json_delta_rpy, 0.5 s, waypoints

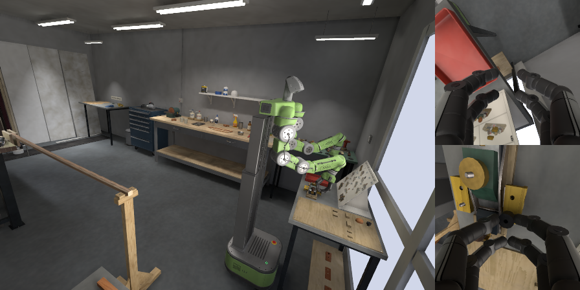R 384 77 52, -25 -14 -96, 95 13 -27, 18, tips 19 -18 147, 18 16 145, -18 7 143, -18 -8 143. L 441 475 135, 0 0 -100, 54 84 0, 26, tips 18 21 146, 18 -21 147, -18 -21 147, -18 21 147. Base. Camera 278 -1432 766, -44 84 -32, 87 49 8

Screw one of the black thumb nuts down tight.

{"right": {"position": {"x": -2.0, "y": -0.7, "z": 0.2}, "rotation": {"roll": -2.2, "pitch": -0.1, "yaw": -7.0}, "grip": 0.16, "thumb": {"thumb_x": 0.2, "thumb_y": -1.8, "thumb_z": 0.1}, "index": {"index_x": 0.0, "index_y": 2.3, "index_z": 1.3}, "middle": {"middle_x": 0.0, "middle_y": 1.5, "middle_z": 0.0}, "ring": {"ring_x": 0.0, "ring_y": -1.5, "ring_z": 0.0}}, "left": {"position": {"x": 0.1, "y": 0.3, "z": -0.2}, "thumb": {"thumb_x": 0.0, "thumb_y": 0.1, "thumb_z": 0.0}, "index": {"index_x": 0.0, "index_y": -0.3, "index_z": 0.1}, "middle": {"middle_x": 0.0, "middle_y": -0.3, "middle_z": 0.1}, "ring": {"ring_x": 0.0, "ring_y": 0.3, "ring_z": 0.1}}, "base": {"forward": -0.1, "left": 0.0, "turn_left": 0.0}}
